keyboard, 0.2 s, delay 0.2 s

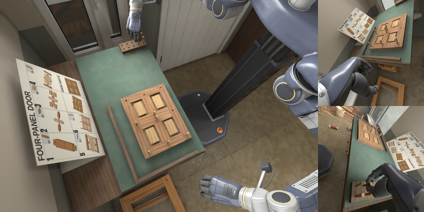R -56 736 720, 0 100 0, -8 0 -100, 2, tips 15 37 124, 24 53 125, 6 54 125, -10 40 65, -21 39 59. L 256 682 -22, 0 100 0, 94 0 -34, 45, tips 14 -17 125, 21 -78 126, 4 -77 126, -13 -78 122, -28 -80 109. Base. Camera 825, 7 92 39, 100 -8 0

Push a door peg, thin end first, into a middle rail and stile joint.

R> d10 r20 s22 e1 x2 ring 0 1 0 little 0 2 -1 L> x1
